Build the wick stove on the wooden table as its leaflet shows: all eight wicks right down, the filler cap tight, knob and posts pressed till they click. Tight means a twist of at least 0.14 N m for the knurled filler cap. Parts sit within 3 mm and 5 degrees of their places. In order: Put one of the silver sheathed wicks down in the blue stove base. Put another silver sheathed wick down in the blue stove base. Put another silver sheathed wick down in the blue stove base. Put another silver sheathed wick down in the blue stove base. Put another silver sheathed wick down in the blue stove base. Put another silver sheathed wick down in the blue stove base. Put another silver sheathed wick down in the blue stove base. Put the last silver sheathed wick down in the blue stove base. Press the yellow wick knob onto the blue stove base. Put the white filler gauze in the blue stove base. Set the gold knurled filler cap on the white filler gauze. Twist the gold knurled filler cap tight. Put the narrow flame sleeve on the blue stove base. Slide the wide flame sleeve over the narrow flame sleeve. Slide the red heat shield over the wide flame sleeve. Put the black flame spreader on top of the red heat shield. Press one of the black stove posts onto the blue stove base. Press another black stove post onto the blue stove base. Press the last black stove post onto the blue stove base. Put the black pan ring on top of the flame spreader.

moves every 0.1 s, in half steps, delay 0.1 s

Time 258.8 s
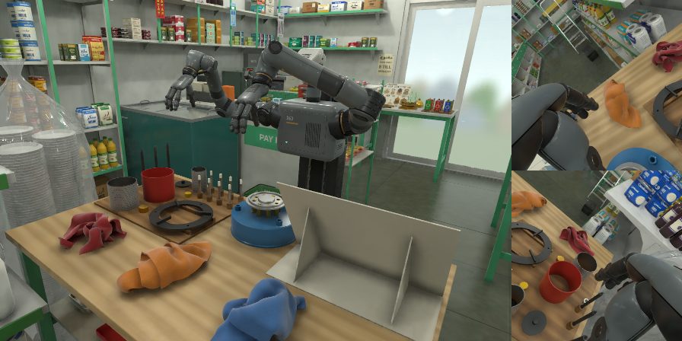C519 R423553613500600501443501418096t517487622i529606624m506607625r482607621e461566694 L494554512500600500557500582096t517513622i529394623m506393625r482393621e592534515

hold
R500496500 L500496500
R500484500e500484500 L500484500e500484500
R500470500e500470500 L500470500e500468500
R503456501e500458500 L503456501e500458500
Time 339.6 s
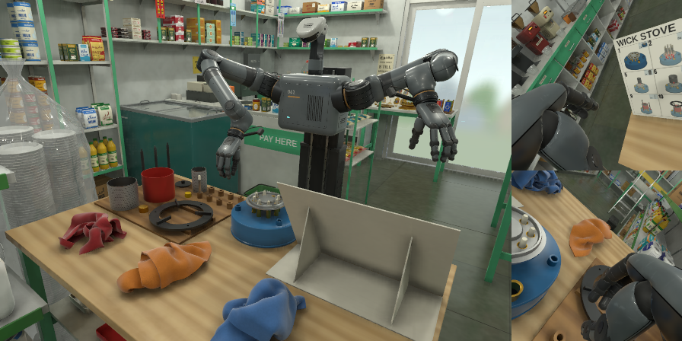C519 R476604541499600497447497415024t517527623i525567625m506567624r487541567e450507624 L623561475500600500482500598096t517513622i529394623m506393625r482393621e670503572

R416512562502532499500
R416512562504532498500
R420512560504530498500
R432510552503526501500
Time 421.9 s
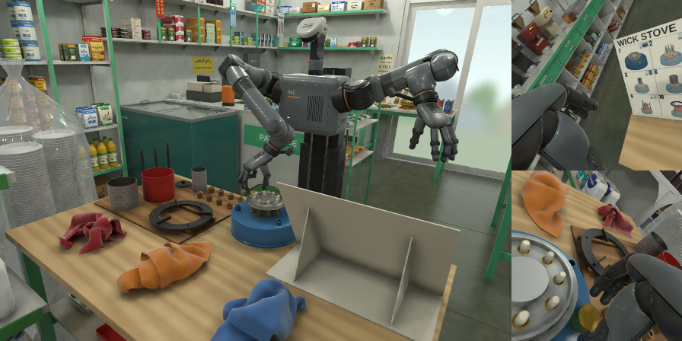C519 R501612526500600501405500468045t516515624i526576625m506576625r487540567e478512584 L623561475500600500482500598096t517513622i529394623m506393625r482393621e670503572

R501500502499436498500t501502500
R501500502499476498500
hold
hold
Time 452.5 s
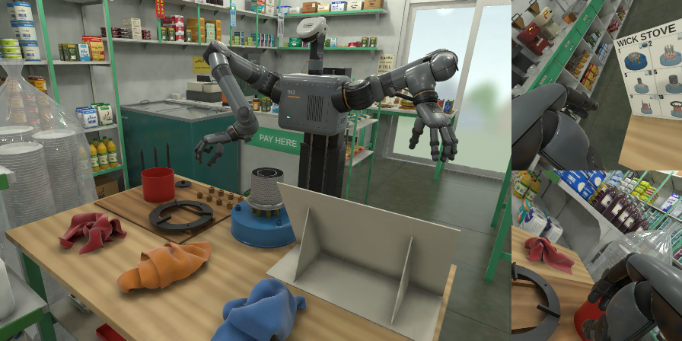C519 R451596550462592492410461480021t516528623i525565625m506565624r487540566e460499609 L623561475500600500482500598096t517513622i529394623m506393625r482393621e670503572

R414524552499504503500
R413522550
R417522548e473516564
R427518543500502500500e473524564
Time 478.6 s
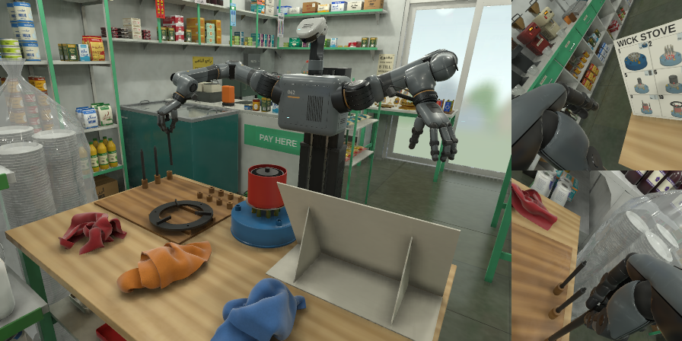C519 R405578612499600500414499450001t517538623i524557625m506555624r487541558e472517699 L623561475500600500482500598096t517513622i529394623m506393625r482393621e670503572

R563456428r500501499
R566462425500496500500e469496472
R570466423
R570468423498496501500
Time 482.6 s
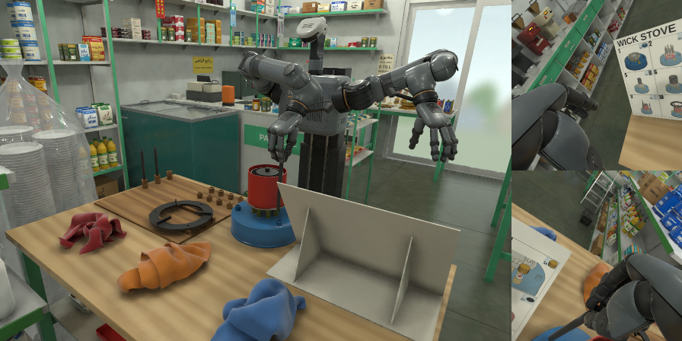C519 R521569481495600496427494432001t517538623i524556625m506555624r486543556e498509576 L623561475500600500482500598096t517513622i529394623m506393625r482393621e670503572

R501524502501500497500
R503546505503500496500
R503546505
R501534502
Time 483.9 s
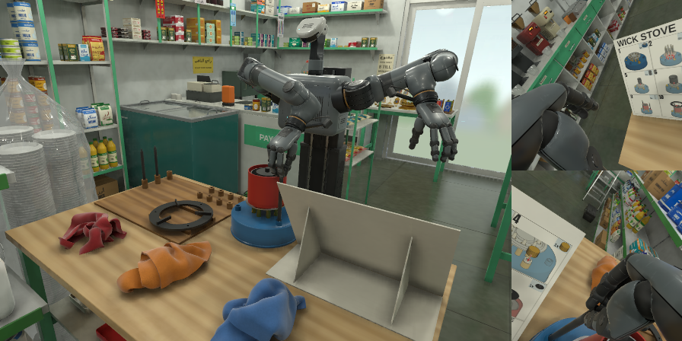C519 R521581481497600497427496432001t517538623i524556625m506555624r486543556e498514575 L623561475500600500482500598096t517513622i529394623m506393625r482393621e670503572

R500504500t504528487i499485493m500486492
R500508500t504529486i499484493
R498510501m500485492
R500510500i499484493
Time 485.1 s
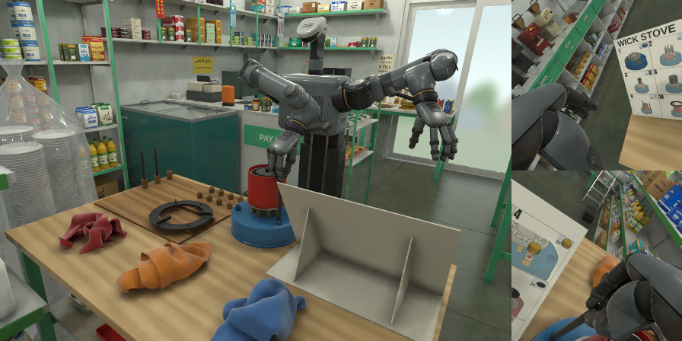C519 R521583482496600496426495432000t517539623i524556624m506554624r486543557e498515575 L623561476500600500482500598096t517513622i529394623m506393625r482393621e670503572

hold
hold
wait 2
R499502498
hold
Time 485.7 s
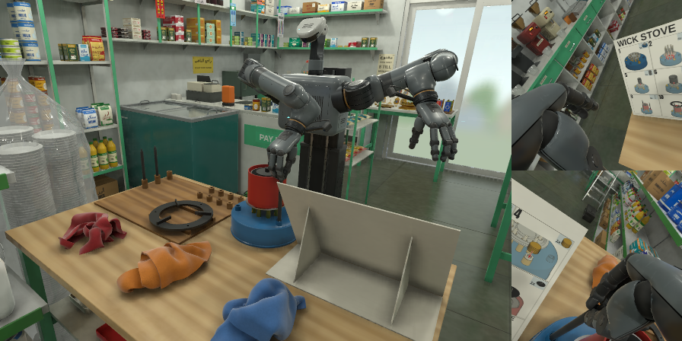C519 R521583482496600497426495432000t517539623i524556624m506553624r486543556e498515575 L623561475500600500482500598096t517513622i529394623m506393625r482393621e670503572

hold
hold
hold
R499500498
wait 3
Rt502520492i499490496m500491495
Rt500505499i500497499m500498499
Rt500499500i500501500m500501500
Rt500499500i500501500m500502500
R500502500t500499500i500502500m500502500
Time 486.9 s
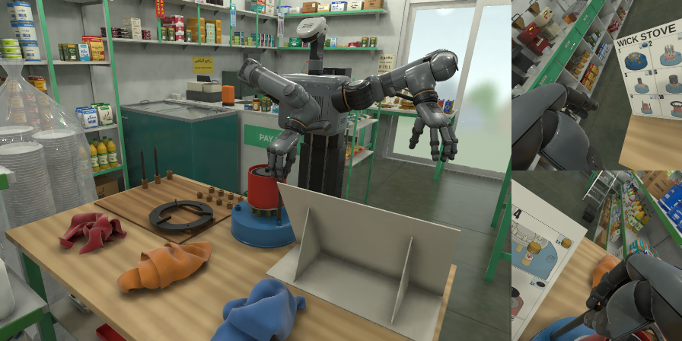C519 R521583482497600497426495432002t517537623i524558625m506554624r486543556e498515575 L623561475500600500482500598096t517513622i529394623m506393625r482393621e670503572

Rt500499500i500502500m500503500
Rt500494500i501507500m500509500r500499503
Rt500488500i501511500m500514500r500499505
Ri501507500r500499505
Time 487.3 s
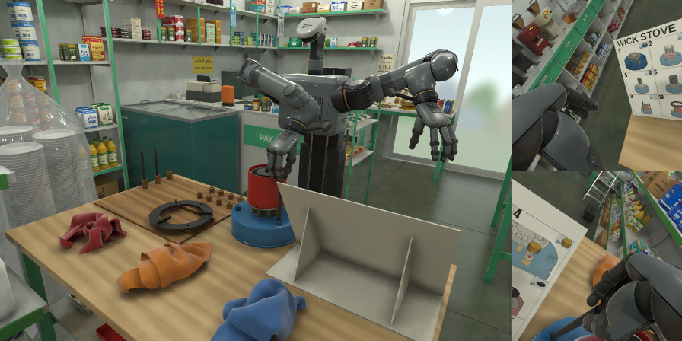C519 R521583482497600497426495432012t517533623i525563625m506561624r486542558e498515575 L623561475500600500482500598096t517513622i529394623m506393625r482393621e670503572

Rt499494500m500505500r500499505
Rt499499500r500499505
Rr500499504
R500494500t500501500m500499500r500499503
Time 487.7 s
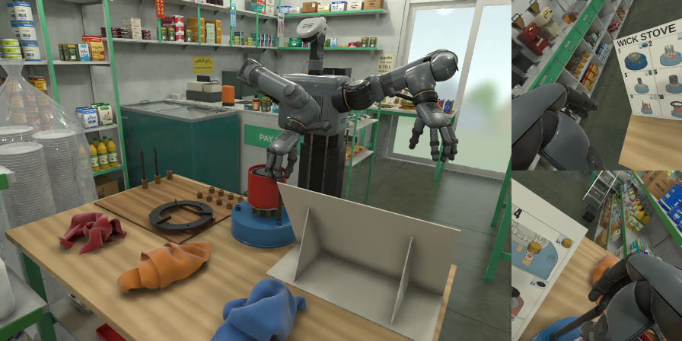C519 R521583482497600497426495432027t517525623i525568625m506569624r487541564e498515575 L623561475500600500482500598096t517513622i529394623m506393625r482393621e670503572

R499480498
R497468499
R495464504
R488468512
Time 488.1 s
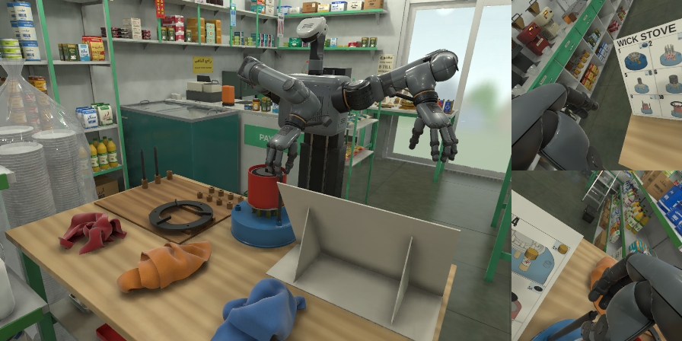C519 R521579481497600497426495432026t517526623i525568625m506568624r487540566e497513575 L623561475500600500482500598096t517513622i529394623m506393625r482393621e670503572

R470478525
R455490541502502499500
R440496555502504499500
R430498562502504499500
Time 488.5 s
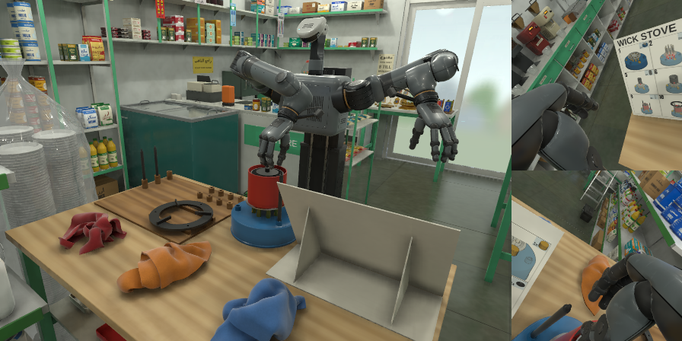C519 R514575488497600497426496433026t517526623i525568625m506568624r487540566e490508579 L623561475500600500482500598096t517513622i529394623m506393625r482393621e670503572

R425502566
R423504572502504499500
R423506572502504499500
R424506569502504499500
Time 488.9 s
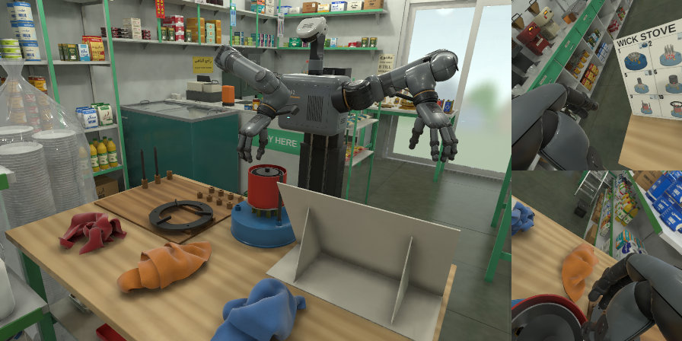C519 R498575503497600497424496435026t517526623i525568625m506568624r487540566e474503591 L623561475500600500482500598096t517513622i529394623m506393625r482393621e670503572

R422506570502504499500
R422508570502504499500
R422508570502504499500
R424508569502504499500
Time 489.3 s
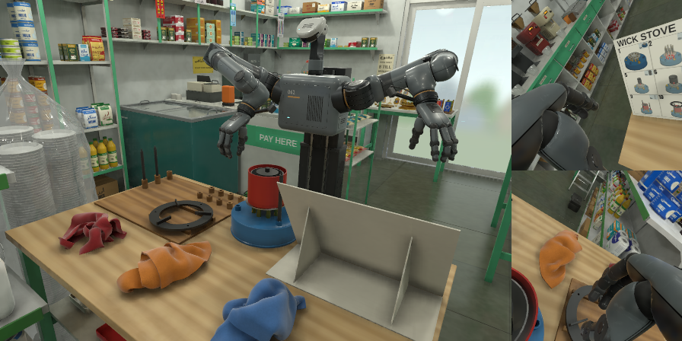C519 R481577519498600497422497437026t517526623i525568625m506568624r487540566e461501607 L623561475500600500482500598096t517513622i529394623m506393625r482393621e670503572

R425508571502504499500
R423508572502504499500e472498582
R422508570503504501500
R424508569503504501500
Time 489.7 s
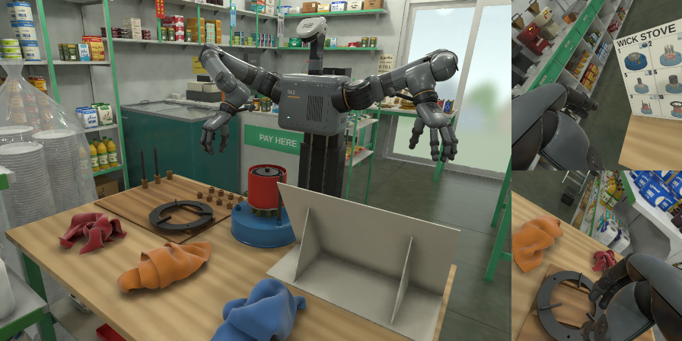C519 R464579535499600498420498439026t517526623i525568625m506568624r487540566e452501625 L623561475500600500482500598096t517513622i529394623m506393625r482393621e670503572

R424510569502504499500
R422510570500504500500
R425510571500504500500
R425508571502504499500
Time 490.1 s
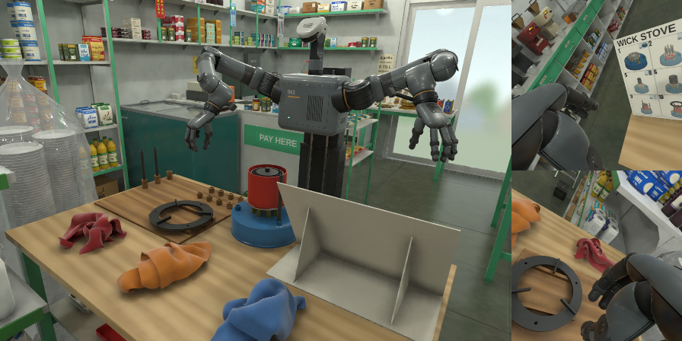C519 R447581550499600499419498442026t517526623i525568625m506568624r487540566e449503645 L623561475500600500482500598096t517513622i529394623m506393625r482393621e670503572

R422508570502504499500
R422510570502504499500
R424510569502504499500
R424510569500504500500
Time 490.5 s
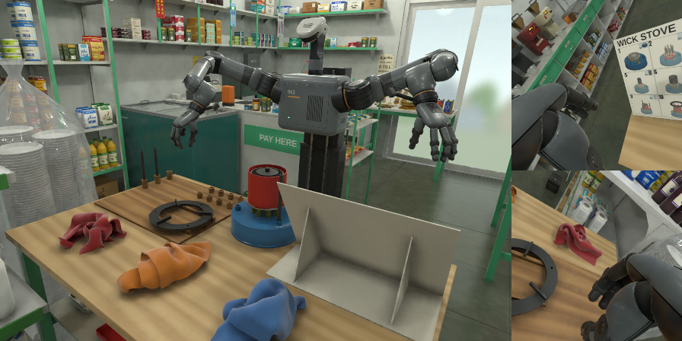C519 R430583566500600500417499444026t517526623i525568625m506568624r487540566e450508663 L623561475500600500482500598096t517513622i529394623m506393625r482393621e670503572

R423510572500504500500
R425510571502504499500
R424508569502504499500
R424508569500504500500
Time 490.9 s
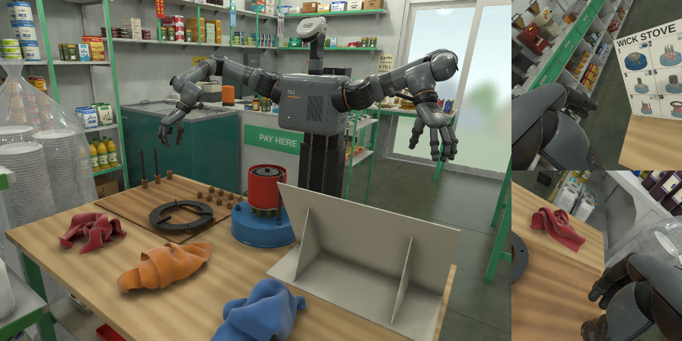C519 R414586581500600500416500446026t517526623i525568625m506568624r487540566e454511676 L623561475500600500482500598096t517513622i529394623m506393625r482393621e670503572

R426510568500504500500
R429510565500504500500
R438508556500504500500
R449506546
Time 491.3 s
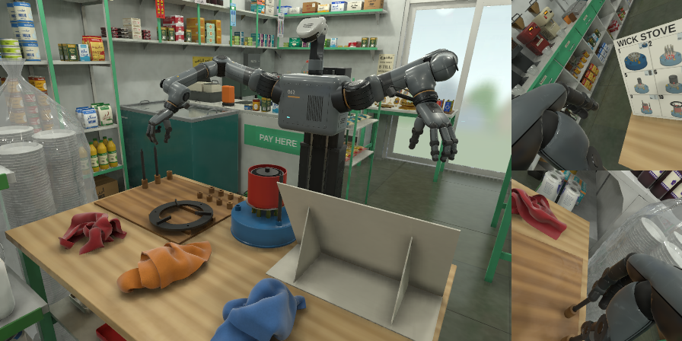C519 R398588596500600500414500449026t517526623i525568625m506568624r487540566e458513683 L623561475500600500482500598096t517513622i529394623m506393625r482393621e670503572

R464504532500502500500
R477502522
hold
R499500503
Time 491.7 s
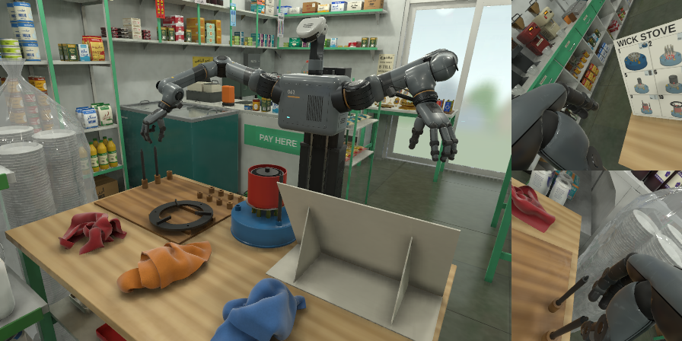C519 R390588603501600500413501450026t517526623i525568625m506568624r487540566e458513684 L623561475500600500482500598096t517513622i529394623m506393625r482393621e670503572

hold
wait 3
R502502499
hold
hold
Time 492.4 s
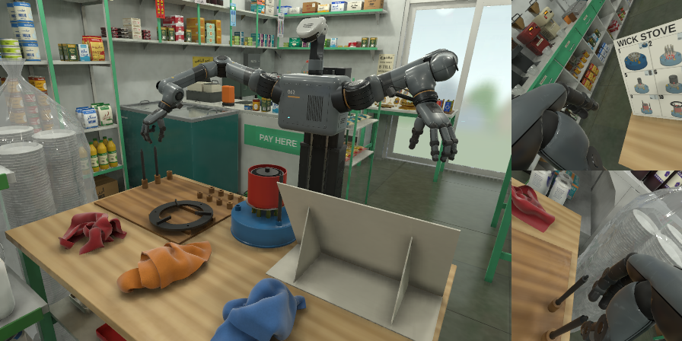C519 R391589603500600500413500450026t517526623i525568625m506568624r487540566e459513684 L623561475500600500482500598096t517513622i529394623m506393625r482393621e670503572

R500506500t500501500i500499500
R498512501t500505500i500495500m500496500
R496518502
R498524501t500504500i499495500m500496500
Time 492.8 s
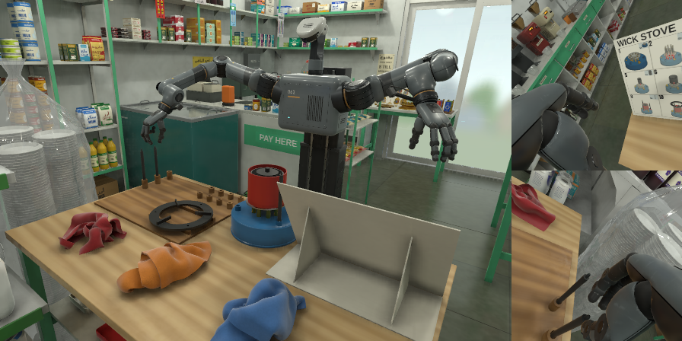C519 R390590603500600500413501450021t517528623i525566625m506566624r487540566e458513684 L623561475500600500482500598096t517513622i529394623m506393625r482393621e670503572

R499532498t500504500i499495500m500495500
R500536500t500504500i499495500
R500528500t500504500i499494500m500495500
R500516500t500504500i499494500m500495500
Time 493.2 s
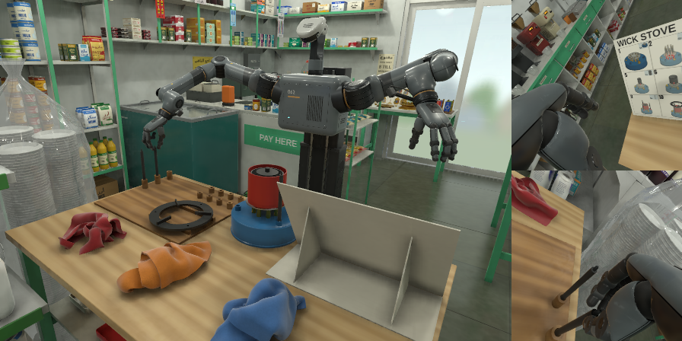C519 R390597603501600500413501450010t517533623i525559625m506561624r487540566e457514682 L623561475500600500482500598096t517513622i529394623m506393625r482393621e670503572

Rt500504500i499494500m500495500
R501502502t500504500i499494499m500495500
Rt501505498i500497498m500498498
Rt501512495i500495497m500496497r500500497
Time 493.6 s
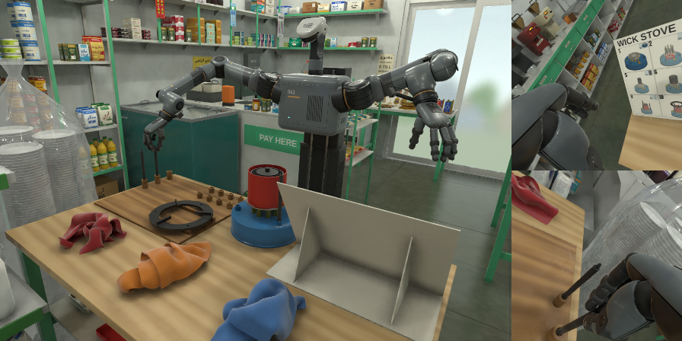C519 R390599603500600500413500450004t517535624i524554625m506557625r487540566e456514681 L623561475500600500482500598096t517513622i529394623m506393625r482393621e670503572

Rt502517493i500494497m500494496
Rt501513495i500495498m500494497r500500497
Rt501509498i500496499m500495498r500500497
Rr500500497
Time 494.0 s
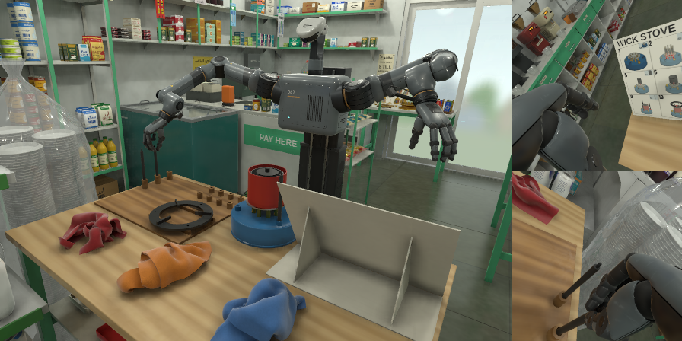C519 R390599603500600500413501450001t517538622i524553624m506557624r487540563e456514681 L623561475500600500482500598096t517513622i529394623m506393625r482393621e670503572

R500498500r500500497
Rt501509497r500500497
R497498499
hold
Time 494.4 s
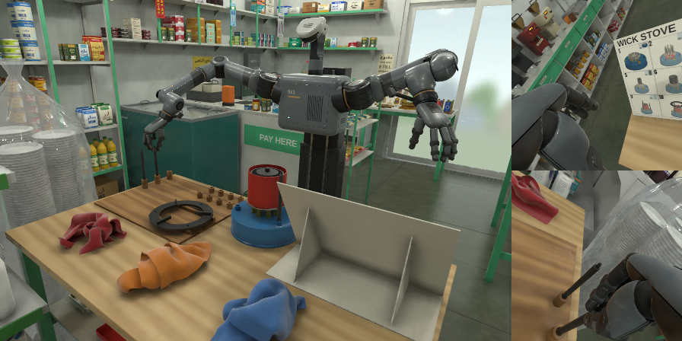C519 R390599603500600500413501450001t517538623i524553624m506558624r487540559e456514681 L623561475500600500482500598096t517513622i529394623m506393625r482393621e670503572

Rr500501498
hold
R503490501
R501474502t500509497m500494497r500502499
R500454500
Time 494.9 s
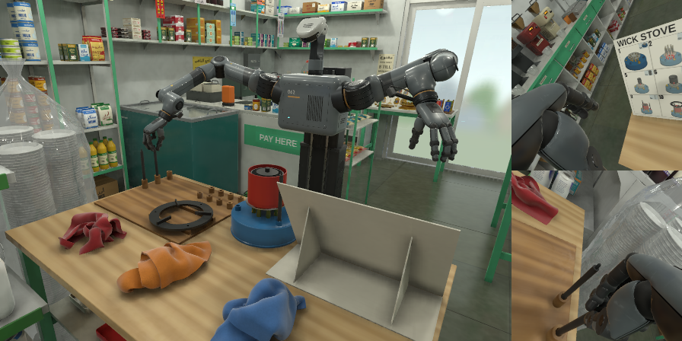C519 R390598603500600500413500450001t517538623i524553624m506558624r487541557e456514681 L623561475500600500482500598096t517513622i529394623m506393625r482393621e670503572

R500438500
R506432495500498500500
R515436484500496500500t501510496m500493497
R530446470500492500500t501512496i500495498
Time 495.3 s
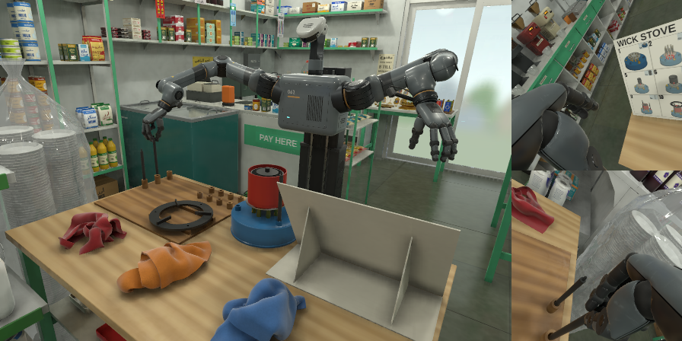C519 R391586603500600500414500449001t517538623i524553624m506558624r486543556e459513685 L623561475500600500482500598096t517513622i529394623m506393625r482393621e670503572

R548456453498486501500t501514494i500494497m500492496
R560468440498484501500t501513495
R568476433500482500500t501514495i500494498m500491496
R573484430500482500500
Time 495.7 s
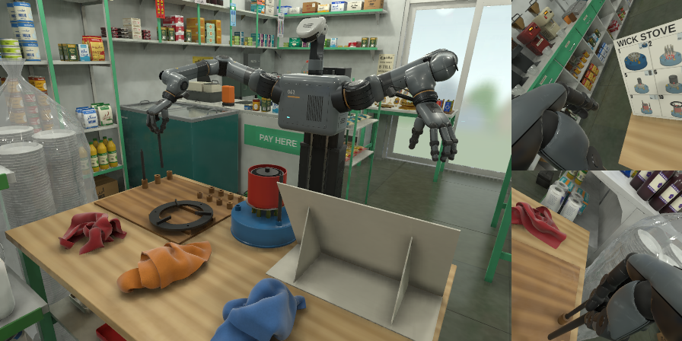C519 R400576593499600499419499442000t517538622i524553624m506558624r486543556e459512685 L623561475500600500482500598096t517513622i529394623m506393625r482393621e670503572

R574490427498482501500
R574492427498482501500
R573494430500482500500
R573494430500482500500
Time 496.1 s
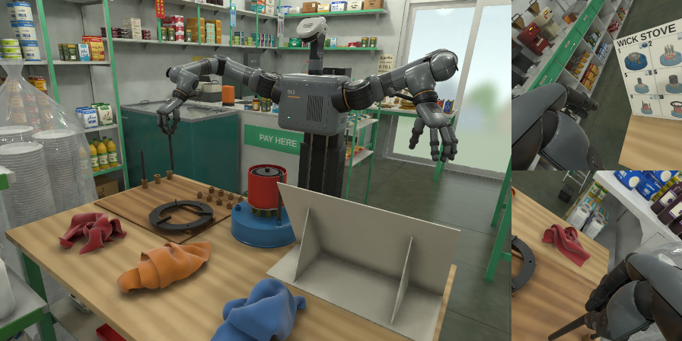C519 R416573577499600499427498431000t517538623i524552624m506558624r486543556e456511679 L623561475500600500482500598096t517513622i529394623m506393625r482393621e670503572

R574494427498482501500e480486454
R574494427498482501500
R572492428498482501500
R573496430497484499500
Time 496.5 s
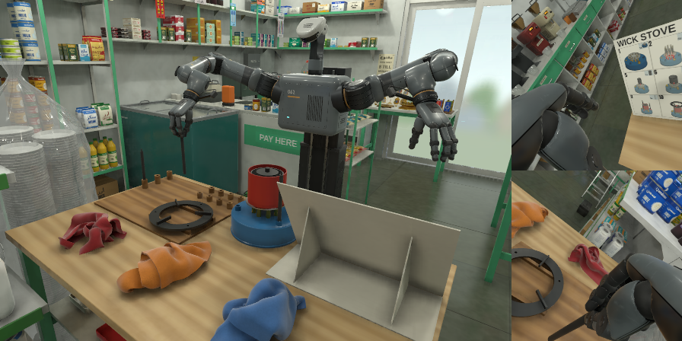C519 R432572561498600498438497422000t517538623i524552624m506558624r486543556e451509669 L623561475500600500482500598096t517513622i529394623m506393625r482393621e670503572

R573496430497484499500
R573494430498482501500
R573494430498482501500e494488426
R575494429498482501500e499484423
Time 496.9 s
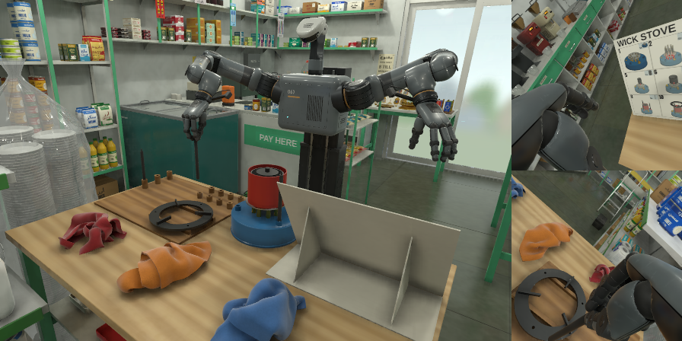C519 R448571545499600497448497414000t517538623i524552624m506558624r486543556e448507654 L623561475500600500482500598096t517513622i529394623m506393625r482393621e670503572

R575494429498482501500
R572494428498482501500
R572494428498482501500
R573494430497482499500
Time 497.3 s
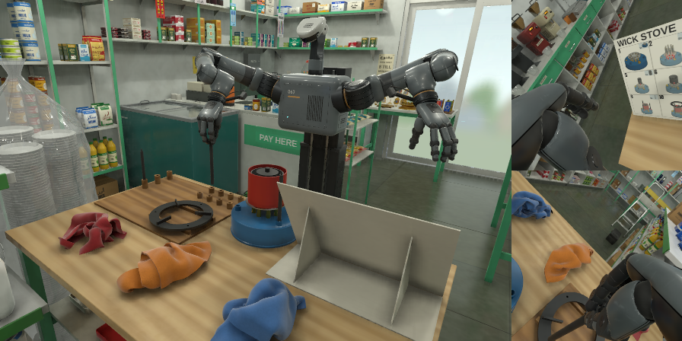C519 R465570529498600496461496408000t517538623i524552624m506558624r486543556e448505637 L623561475500600500482500598096t517513622i529394623m506393625r482393621e670503572

R572494433497484499500
R566494438498484501500e523496432
R557494447498486501500
R543496460498490501500
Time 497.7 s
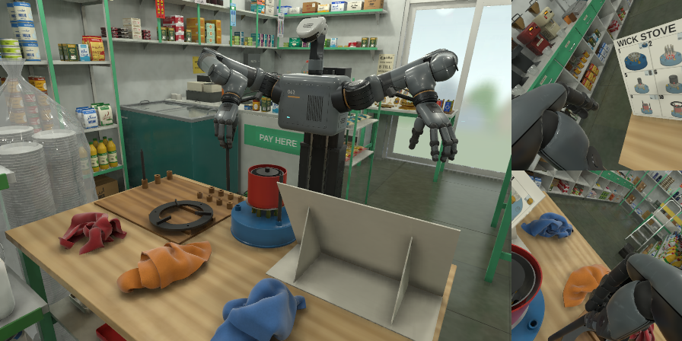C519 R480569514499600495473495404000t517538623i524552624m506558624r486543556e452505620 L623561475500600500482500598096t517513622i529394623m506393625r482393621e670503572

R529498473497494499500
R516498483497496499500
R506498493
Rm500490495
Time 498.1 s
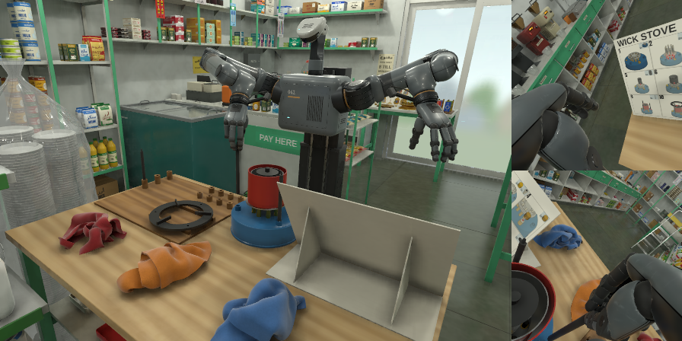C519 R487568507499600494478494403000t517538623i524552624m506558624r486543556e455505612 L623561475500600500482500598096t517513622i529394623m506393625r482393621e670503572

R501500502
R501500502
R501514502501500502500
R503538505
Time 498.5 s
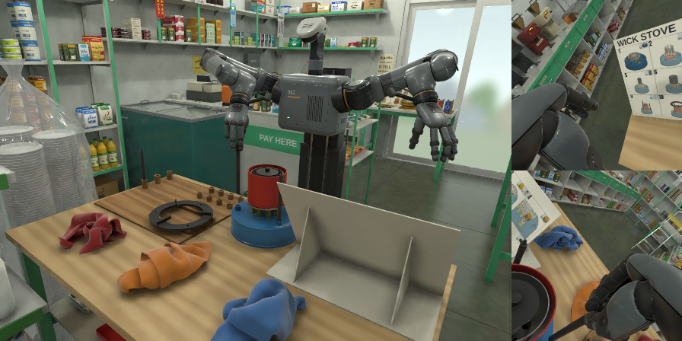C519 R488568507499600494479494403000t517538623i524552624m506557624r486543556e455505612 L623561475500600500482500598096t517513622i529394623m506393625r482393621e670503572

R503552505503500501500
R501544502
R500530500
R501516502
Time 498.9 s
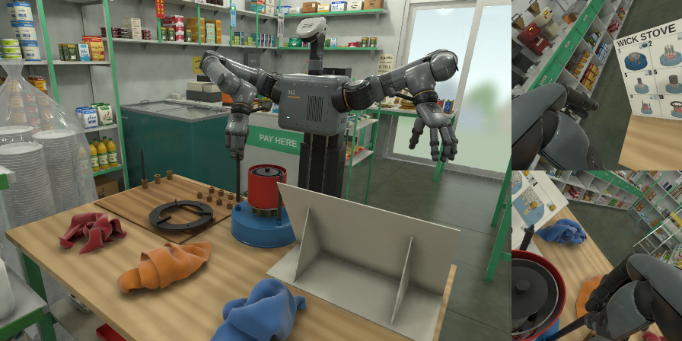C519 R488577508498600496479495402000t517538623i524552624m506557624r486543556e455508610 L623561475500600500482500598096t517513622i529394623m506393625r482393621e670503572

R501508502
R500508500
R500508500
hold
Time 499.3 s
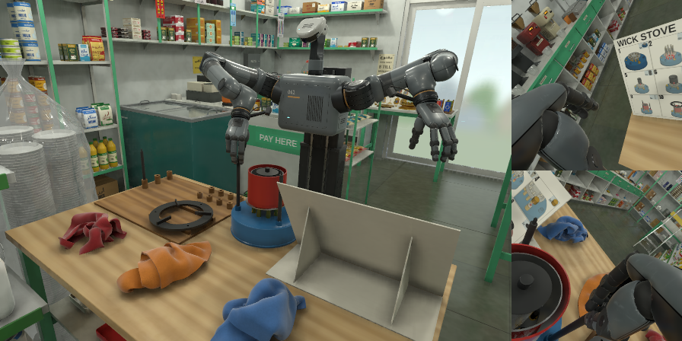C519 R488580508498600496479495402000t517538623i524552624m506557624r486543556e455509610 L623561475500600500482500598096t517513622i529394623m506393625r482393621e670503572

hold
hold
Rt501517493i500494497m500488494
R500504500t502526488i499489495m500484491
R500508500t502527487i499488495m500483491
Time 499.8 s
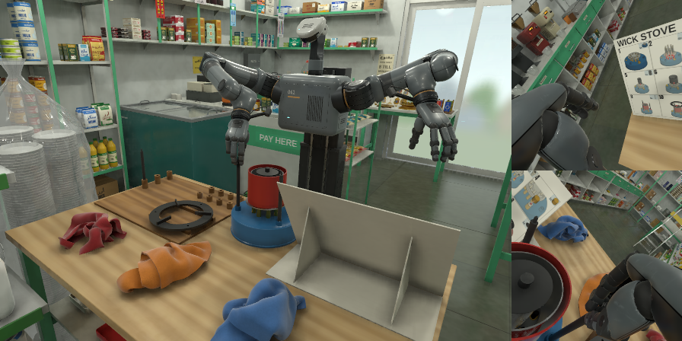C519 R488581508498600496479495402000t517538623i524552624m506557624r486543556e455510609 L623561475500600500482500598096t517513622i529394623m506393625r482393621e670503572

R498512501
R501512502t503527487i499491496m500482490
R501512502i500497498m500481489
R501510502
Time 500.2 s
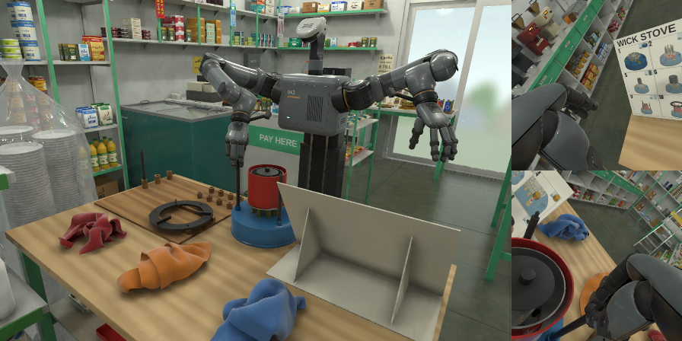C519 R488583508498600495479495402000t516539622i524547622m506558624r486543556e455510609 L623561475500600500482500598096t517513622i529394623m506393625r482393621e670503572

R501512502t503525488i499491496m500482490
R501516502
R498520501
R498526501
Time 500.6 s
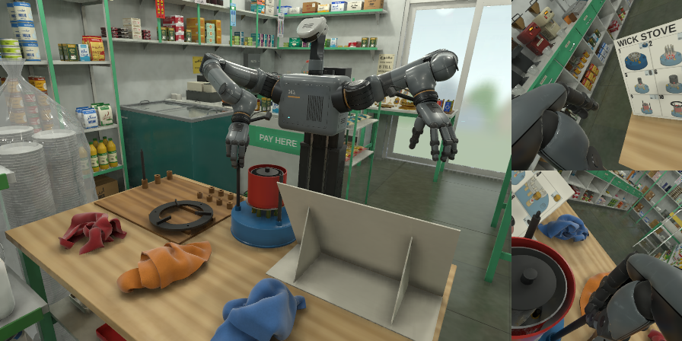C519 R488584508497600494479494402000t516540622i523547622m506558624r486543556e455511609 L623561475500600500482500598096t517513622i529394623m506393625r482393621e670503572

R498530501
R498532501t505527487m500484493
R499502498502500499500
hold
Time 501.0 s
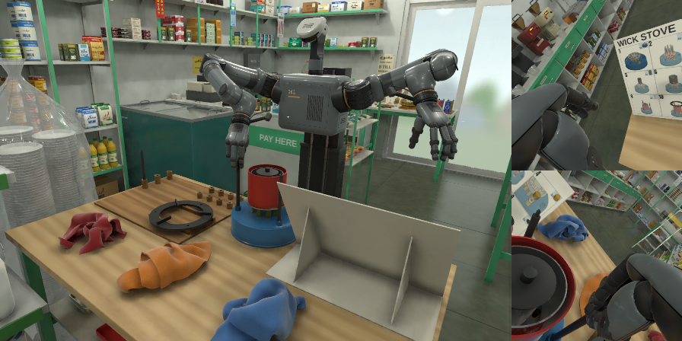C519 R488584508497600494478493403000t515539622i523547622m506559624r486543556e455511609 L623561476500600500482500598096t517513622i529394623m506393625r482393621e670503572

hold
hold
hold
hold
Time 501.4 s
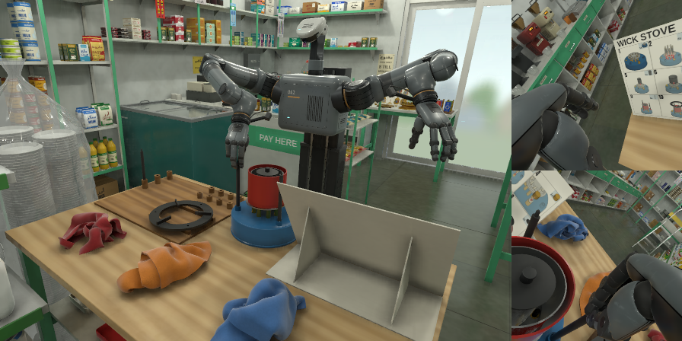C519 R488584508497600494478494403000t515539622i523546622m506558624r486543556e455511609 L623561475500600500482500598096t517513622i529394623m506393625r482393621e670503572

R499500498
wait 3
Rt504518493i500495497m500489495
Rt501504499i500499499m500497499
Rt500499500i500501500m500501500
Rt499498500i500503501m500501500
Rt499497499i500504501m500502500
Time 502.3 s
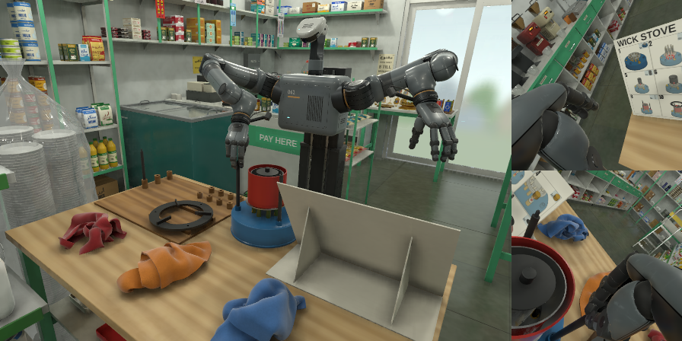C519 R488584508498600495478494403000t516537623i523546622m506560625r486543556e455511609 L623561475500600500482500598096t517513622i529394623m506393625r482393621e670503572

Rt499497500i500505501m500502500
Rt500492500i501514502m500506500r500499502
Rt501490501i502521502m500510500r500499505
Ri502521501m500507500r500499505
